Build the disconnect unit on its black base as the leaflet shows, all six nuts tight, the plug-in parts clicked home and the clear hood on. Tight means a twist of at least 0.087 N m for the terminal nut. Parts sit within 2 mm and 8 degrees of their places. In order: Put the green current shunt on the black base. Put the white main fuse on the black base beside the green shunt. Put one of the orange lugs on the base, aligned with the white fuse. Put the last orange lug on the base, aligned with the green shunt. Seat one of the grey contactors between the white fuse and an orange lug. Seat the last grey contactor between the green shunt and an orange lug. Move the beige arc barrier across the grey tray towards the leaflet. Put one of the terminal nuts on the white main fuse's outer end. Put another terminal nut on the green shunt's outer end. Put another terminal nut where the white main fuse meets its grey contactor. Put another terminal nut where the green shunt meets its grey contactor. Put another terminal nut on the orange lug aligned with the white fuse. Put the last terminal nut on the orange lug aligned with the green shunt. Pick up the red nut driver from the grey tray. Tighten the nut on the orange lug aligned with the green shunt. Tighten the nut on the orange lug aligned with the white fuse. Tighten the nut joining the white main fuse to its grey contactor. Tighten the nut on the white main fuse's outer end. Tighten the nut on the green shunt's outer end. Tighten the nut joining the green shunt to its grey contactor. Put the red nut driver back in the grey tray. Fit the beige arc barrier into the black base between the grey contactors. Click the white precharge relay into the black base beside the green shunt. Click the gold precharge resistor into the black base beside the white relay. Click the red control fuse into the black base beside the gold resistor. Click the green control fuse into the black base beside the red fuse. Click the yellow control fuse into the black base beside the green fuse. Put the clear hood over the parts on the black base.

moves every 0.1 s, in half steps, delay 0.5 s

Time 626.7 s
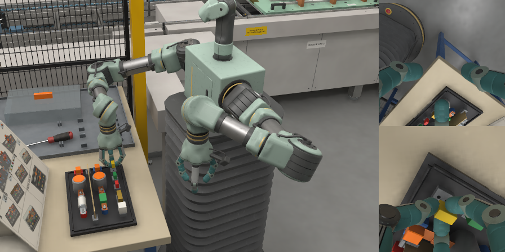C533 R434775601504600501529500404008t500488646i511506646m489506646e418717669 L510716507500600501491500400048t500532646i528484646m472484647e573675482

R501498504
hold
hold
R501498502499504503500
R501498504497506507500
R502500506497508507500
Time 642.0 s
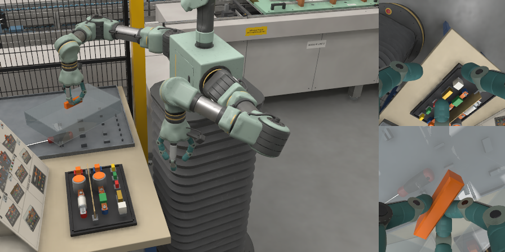C533 R393743655500600500580500440010t500481646i507506643m493506643e406691724 L494716531500600500491500400048t500532646i528484646m472484647e558675506

R556494358500458500500t500527483i497482493
R552494356500458500500
R550494356498458501500
R548494357498458501500
R548494357498458501500
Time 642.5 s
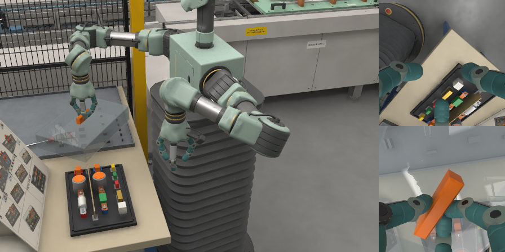C533 R408743629500600500594500466010t500481646i507506643m493506643e400691698 L494716531500600500491500400048t500532646i528484646m472484647e558675506

R547494359498460501500
R547500359498460501500
R546508361498460501500
R544532372498462501500
R538556388498468501500
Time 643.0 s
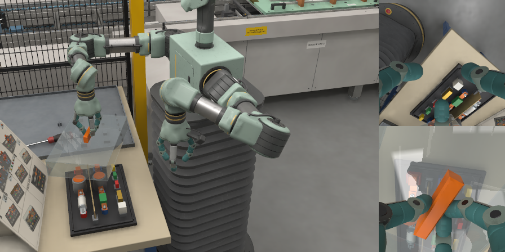C533 R417743600500600500600500494010t500481646i507506643m493506643e403688669 L494716531500600501491501400048t500532646i528484646m472484647e558675506

R526576424498478501500
R514578459
R505556489
R501528502497498499500
hold
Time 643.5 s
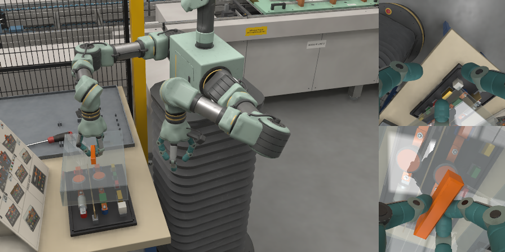C533 R426748572500600500598500520010t500481646i508506643m493506643e415689642 L495716531500600501491501400048t500532646i528484646m472484647e558675506

hold
hold
hold
hold
R499496506
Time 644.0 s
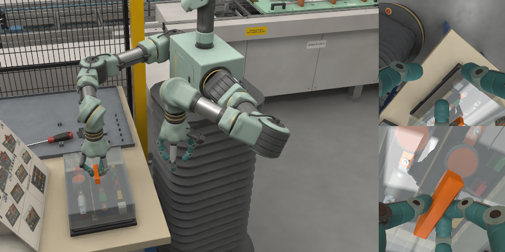C533 R427759567500600500597500526010t500481646i508506643m493506643e418696637 L494716531500600500491501400048t500532646i528484646m472484647e558675506

hold
hold
hold
hold
hold
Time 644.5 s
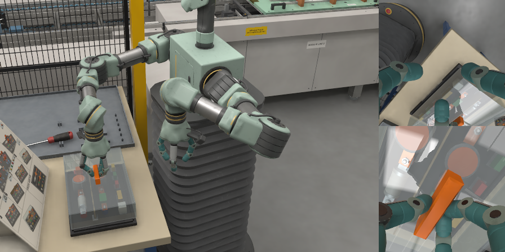C533 R428759567500600499597500526010t500481646i508506643m493506643e418696637 L495716531500600501491501400048t500532646i528484646m472484647e558675506

R501494504
R501494504501500502500
hold
R502494506
R502498506
R502502506
R501506504
R502508503
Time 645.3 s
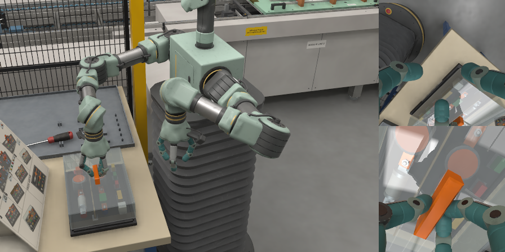C533 R427759567500600500597500526010t500481646i508506643m493506643e418696638 L495716531500600501491501400048t500532646i528484646m472484647e558675506

R501508502
R502508503
R502508503
R502508503
R502508503
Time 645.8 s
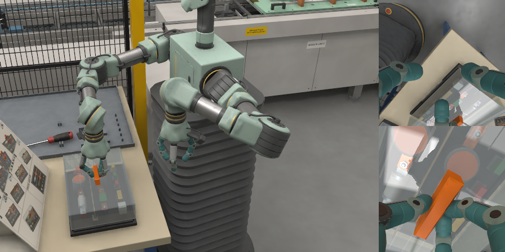C533 R427761568500600500597500526010t500481646i508506643m493506643e418697638 L495716531500600501491501400048t500532646i528484646m472484647e558675506

R502508503
hold
hold
R502494503
R501494504
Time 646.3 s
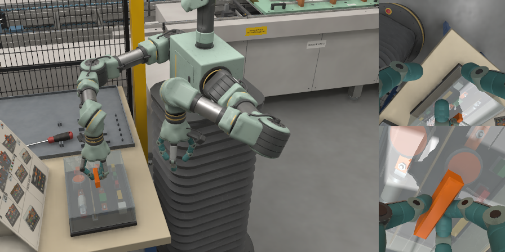C533 R427764567500600500597500526010t500481646i508506643m493506643e418699638 L495716531500600501491501400048t500532646i528484646m472484647e558675506

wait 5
R502496503
R502498503
R502502503
R502504503
R502494503
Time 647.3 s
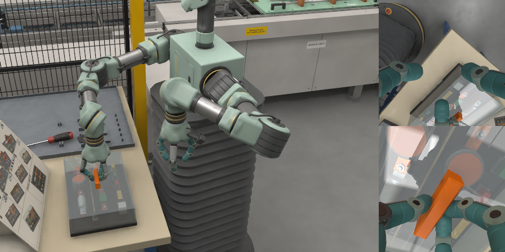C533 R427764567500600500597500526010t500481646i508506643m493506643e418699638 L495716531500600501491501400048t500532646i528484646m472484647e558675506

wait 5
Rt500526484i496484493m504484493
R501498504t500513494i497495498m503495498
Rt500499500i501500500m499500500
Rt500498500i502501500m498501500
Rt500497500i503501500m497501500
Rt500497500i504501500m496501500
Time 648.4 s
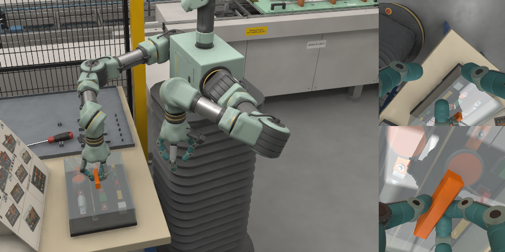C533 R427764567500600500597500526010t500480646i507507643m493507643e418699638 L495716531500600501491501400048t500532646i528484646m472484647e558675506

R499498503t500495500i510504502m490504502
Ri511504503m488504503
Rt500499500i509504503
Ri506502502m494502502
Rm497501501
R502482503
R502460503
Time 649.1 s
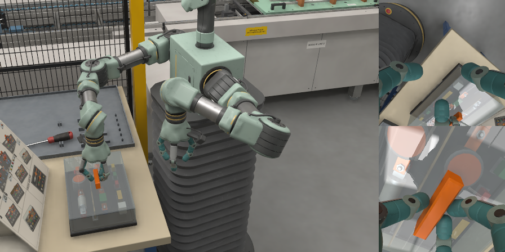C533 R427764568500600500597500526024t500474646i514510644m487510644e418699638 L495716531500600501491501400048t500532646i528484646m472484647e558675506

R505432511m499500500
R508412523i501500500
R517408547
R528418573
R534434593
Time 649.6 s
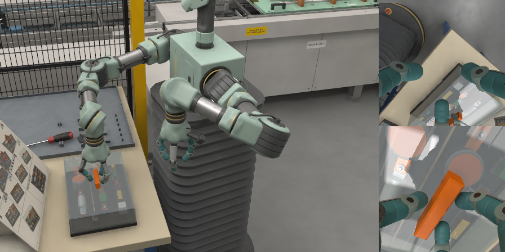C533 R427764568500600500597500526034t500474646i521513646m479513646e418698638 L495716531500600501491501400048t500532646i528484646m472484647e558675506

R535450602
R532462594
R529472579
R521480556
hold
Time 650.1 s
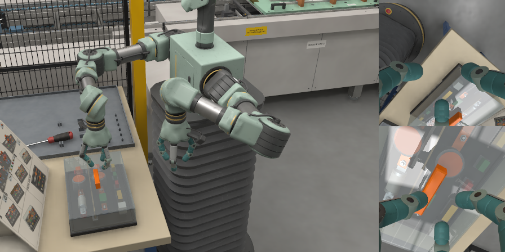C533 R430748574499600500597501526035t500474646i522513646m478513646e413688645 L495716531500600501491501400048t500532646i528484646m472484647e558675506

R506494516
hold
hold
hold
hold
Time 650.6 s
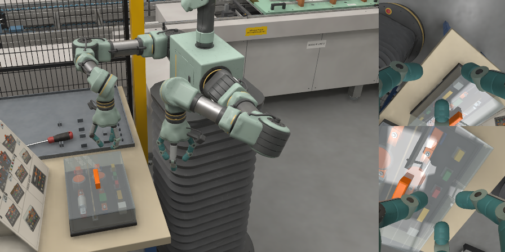C533 R435742590499600499597501526035t500474646i522513646m478513646e408685655 L495716531500600501491501400048t500532646i528484646m472484647e558675506

hold
hold
hold
hold
hold
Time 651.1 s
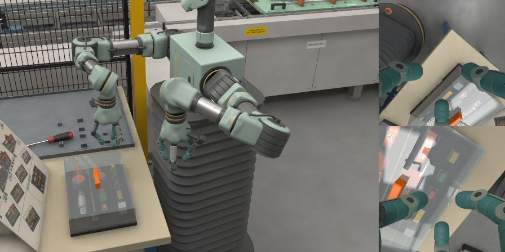C533 R435742591500600500597500526035t500474646i522513646m478513646e408685656 L495716531500600501491501400048t500532646i528484646m472484647e558675506

hold
hold
hold
hold
hold
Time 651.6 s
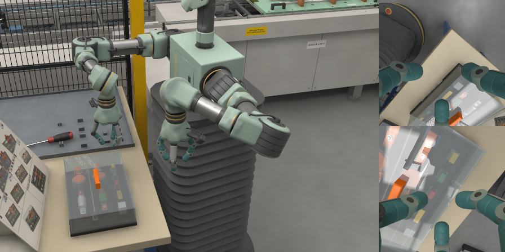C533 R435742591500600500597500526035t500474646i522513646m478513646e408685656 L495716531500600501491501400048t500532646i528484646m472484647e558675506

done
